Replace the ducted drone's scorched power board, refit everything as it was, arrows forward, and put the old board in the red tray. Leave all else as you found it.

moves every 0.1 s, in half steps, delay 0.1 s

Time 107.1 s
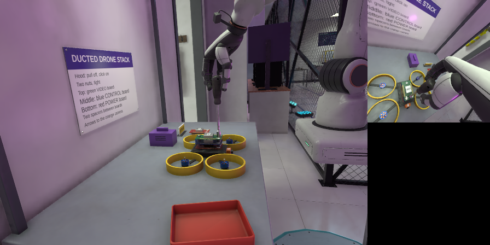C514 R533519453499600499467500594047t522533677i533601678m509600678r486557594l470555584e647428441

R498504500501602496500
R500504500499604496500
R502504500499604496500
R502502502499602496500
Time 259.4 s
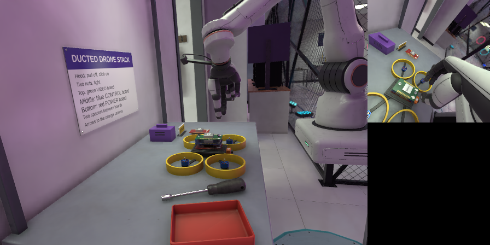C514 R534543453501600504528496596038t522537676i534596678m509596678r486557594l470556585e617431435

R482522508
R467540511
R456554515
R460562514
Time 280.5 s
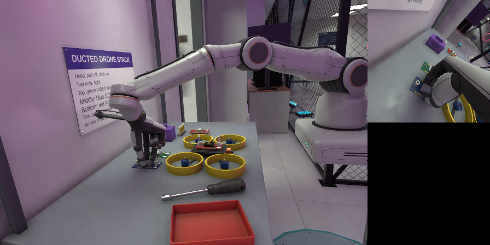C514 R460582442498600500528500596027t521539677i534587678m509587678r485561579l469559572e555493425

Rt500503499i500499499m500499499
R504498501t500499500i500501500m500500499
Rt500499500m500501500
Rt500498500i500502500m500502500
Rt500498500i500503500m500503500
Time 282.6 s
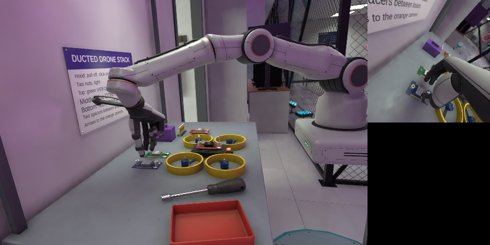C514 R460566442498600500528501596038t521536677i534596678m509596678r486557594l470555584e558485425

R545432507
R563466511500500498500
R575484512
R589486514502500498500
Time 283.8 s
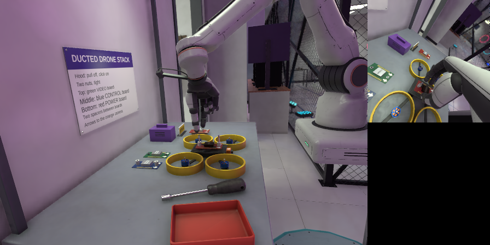C514 R518553450499600502527499596038t521536677i534596678m509596678r486557594l470555584e601437432

R593492515
R565494510
R540496506
R518498504
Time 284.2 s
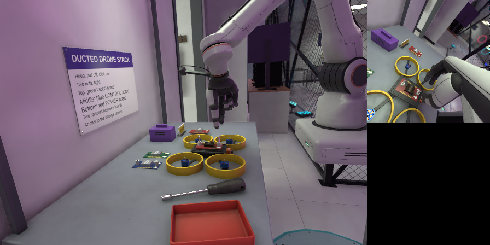C514 R533552452500600503528497596038t521536677i534596678m509596678r486557594l470555584e612432434

hold
hold
hold
hold
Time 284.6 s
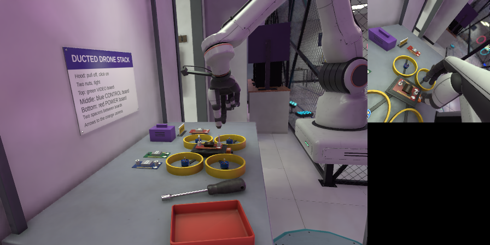C514 R533552453501600503528496596038t521536677i534596678m509596678r486557594l470555584e612432434

hold
hold
R500500500
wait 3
R491504506
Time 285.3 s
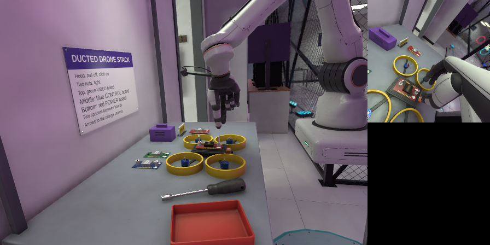C514 R533553452501600503528496596038t521536677i534596678m509596678r486557594l470555584e612432434

R477512512500498500500
R458526516
R449536518
R464546515
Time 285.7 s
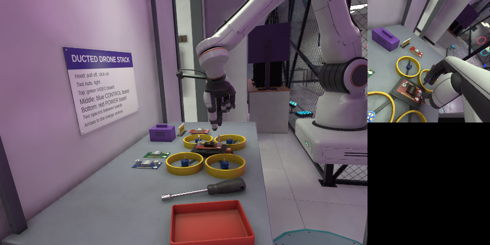C514 R526557455502600503527496596038t521536677i534596678m509596678r486557594l470555584e603436433

R486552507500498502500
R498556502
R502554500
R504540501
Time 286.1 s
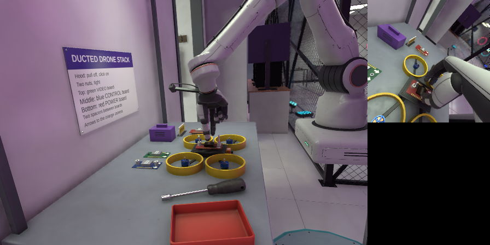C514 R522568456502600503527496596038t521536677i534596678m509596678r486557594l470555584e595440432

R504524501
R502508500
hold
hold
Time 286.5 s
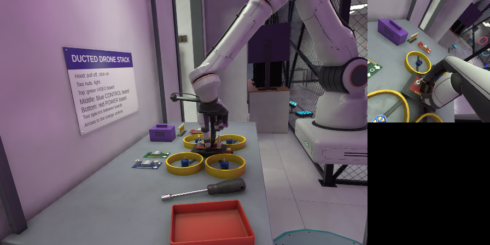C514 R522573456501600503527497596038t521536677i534596678m509596678r486557594l470555584e593441432

Rt500505500i500493499m500495500
hold
Rt500505500i500494500m500495500
Rt500499500i500496500m500495500
Rt500499500i500501500m500495500
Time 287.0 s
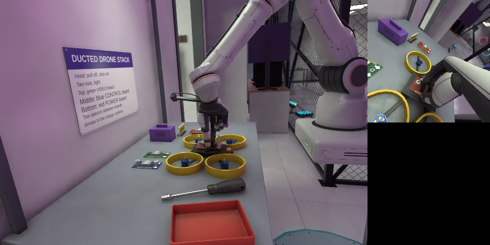C514 R522573456501600503526497596030t521539677i534590678m509591678r486557594l470555584e593441432

Rm500495500
Rt500505499i499498500m500500499
Rt501510498i499495499m500499499r500501498l500501498
Rt501515497i499492499m500497498r500500496l501501496
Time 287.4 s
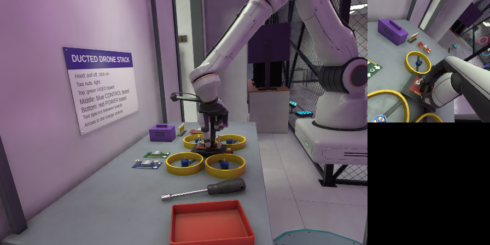C514 R523573456501600503526497596029t521538677i534589678m509588678r486557594l470555584e593441432

Ri499493498m500494498r500500496
Rt501513497r500500496l501501496
Ri499492498m499493498r500500496l501501497
Rt501513497i499493498m499494498r500500496l501501497
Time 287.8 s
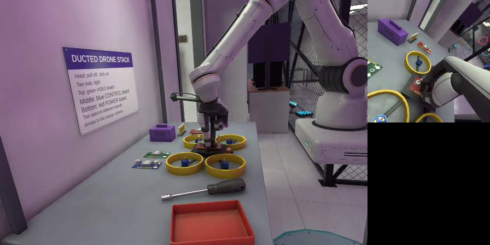C514 R522573456501600503527497596027t521540677i534588678m509588678r486557589l470557579e593441432

Rr500501496l500501497
hold
R502498502t502521494i498489497m500491496r500501496l500501497
R502494500t503530490i498485495m500487494l500501497
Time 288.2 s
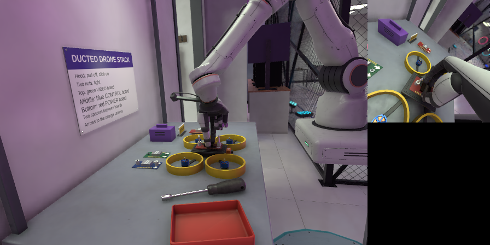C514 R522573456501600503526497596027t521540677i534588678m509588678r486558584l470558576e593441432

R502486500r499501497
R502476500t503531490i498484494m499486494r499502498l500501498
R502470500i497484495
R502468502r500502498
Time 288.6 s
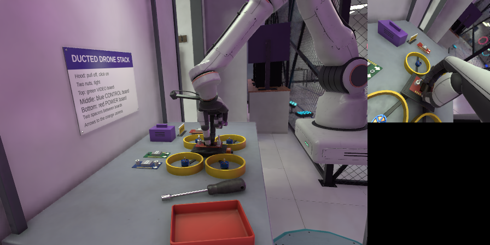C514 R522570456501600503527497596025t521541676i534587678m509587677r486559581l469559573e596440432

R502470502
R502476500
R502484500
R502492500
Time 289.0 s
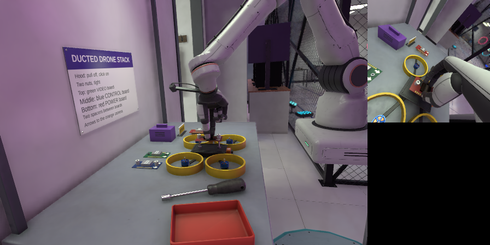C514 R522564456501600503527497596025t521541676i533587678m509587677r486561580l469559572e598438433

hold
hold
R502488502t503529491i498485495m499487495
R502476502t503527492i498486495m499488495
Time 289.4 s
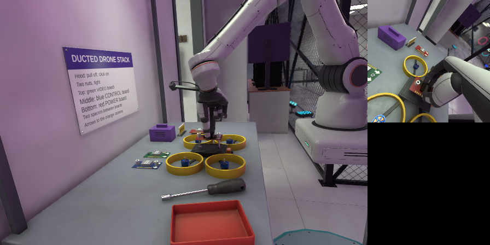C514 R522564456501600503527497596025t521541676i533587678m509587677r486561580l469559572e599438433

R502466500t503525493i498487496m499489496
R503460496t503524493
R500462480500498500500t503523493i498488496m500490496
R497470456500496500500t502523494
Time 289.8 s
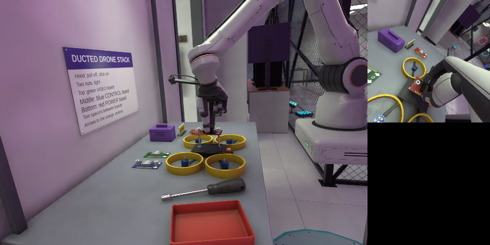C514 R522556455501600503526497596026t521541677i533587678m509587678r486561580l469559572e603436433

R493486427500494500500t502522494
R489498404500494500500
R489504394500492500500
R488504391498492500500
